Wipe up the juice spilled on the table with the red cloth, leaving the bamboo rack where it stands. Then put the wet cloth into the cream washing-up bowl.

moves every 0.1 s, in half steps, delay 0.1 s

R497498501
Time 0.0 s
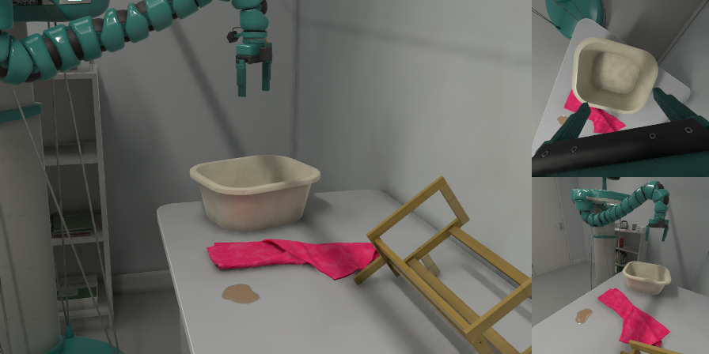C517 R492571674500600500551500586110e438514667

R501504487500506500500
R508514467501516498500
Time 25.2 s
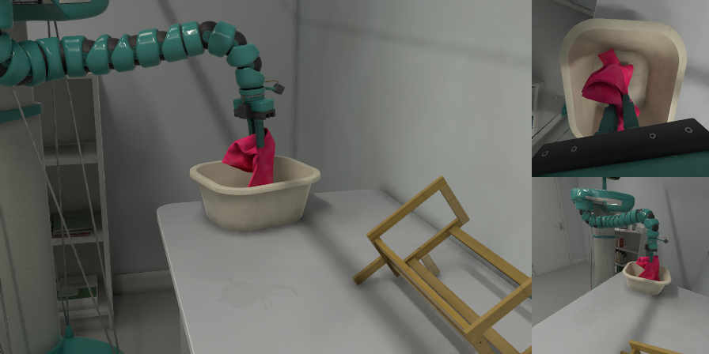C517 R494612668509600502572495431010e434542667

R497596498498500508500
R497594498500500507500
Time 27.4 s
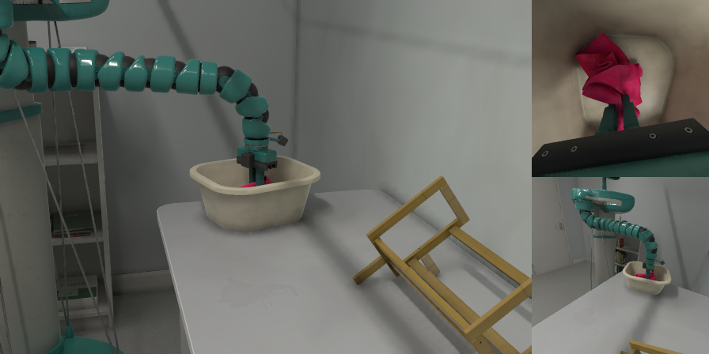C517 R494641668501600500572499431010e441558663

R499498502500500500540
R499498502500500500540
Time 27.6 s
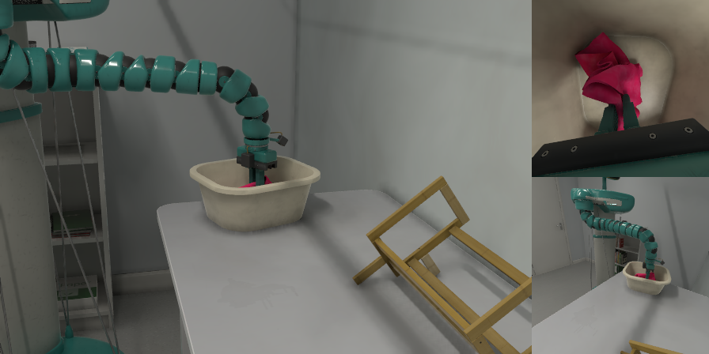C517 R494641668501600499572499431032e441558664

R498498499500500500540
R497498498500500500540
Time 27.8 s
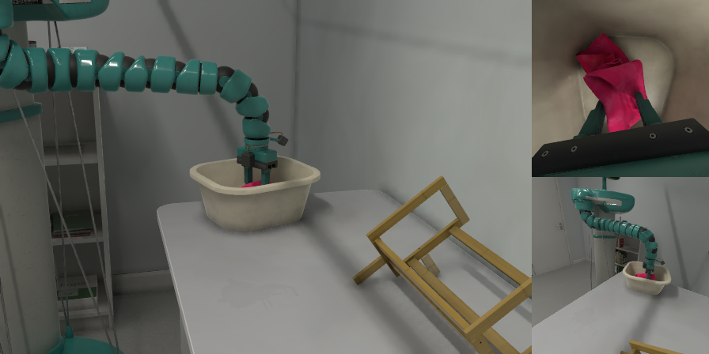C517 R494641668501600499572499431055e441558663

R497498501500500500540
R497498501500500500533
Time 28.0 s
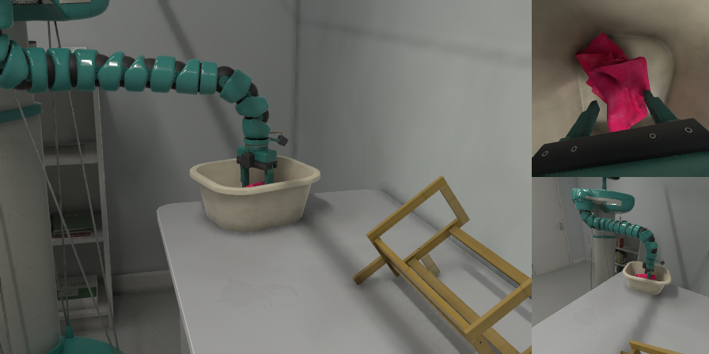C517 R494641668501600499572499431088e441558663

hold
R498496499
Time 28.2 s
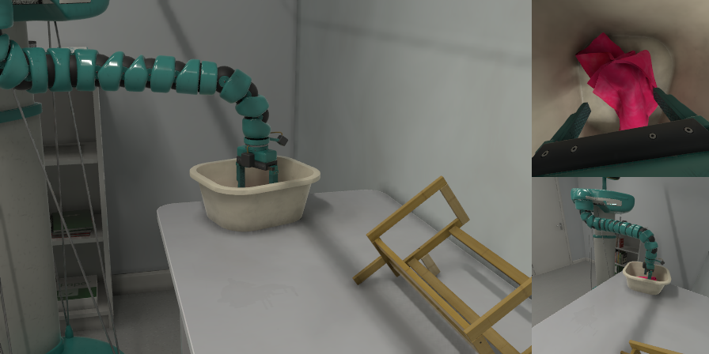C517 R494641668500600499572499431110e441558663

R497476501
R497450501
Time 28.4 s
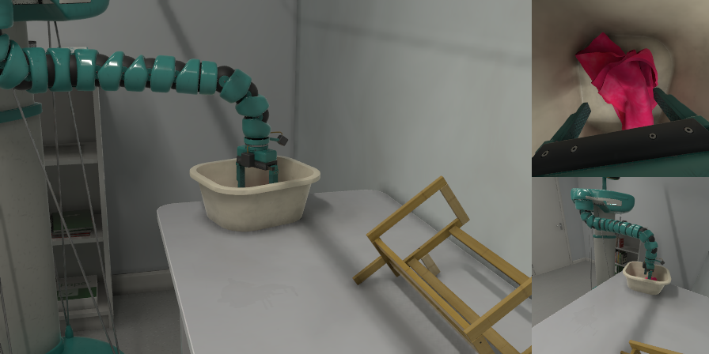C517 R494639667501600499572499431110e441556664

R496422502
R494404499
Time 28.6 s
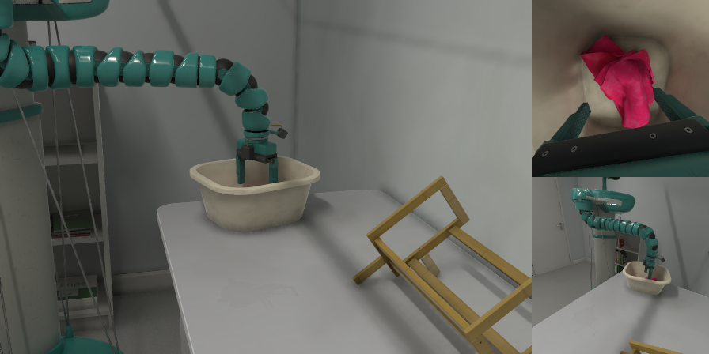C517 R493631668501600500572499431110e440551665

R492398498
R488398497
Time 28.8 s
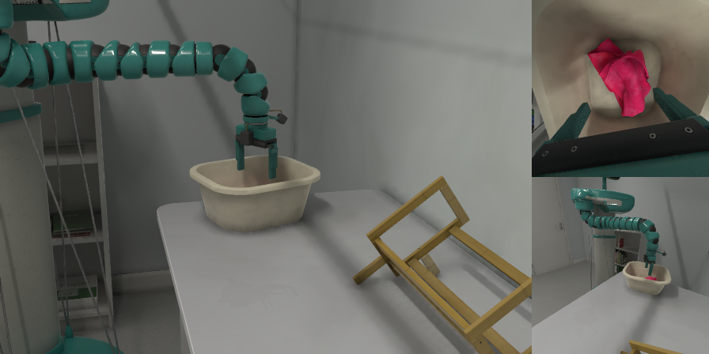C517 R493620667501600500572499431110e438544665

R488398497
R483404497
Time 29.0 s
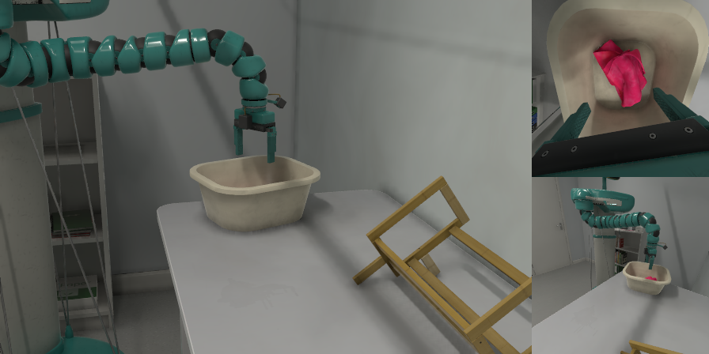C517 R492609667501600500572499431110e436539666

R482422496
R486442496
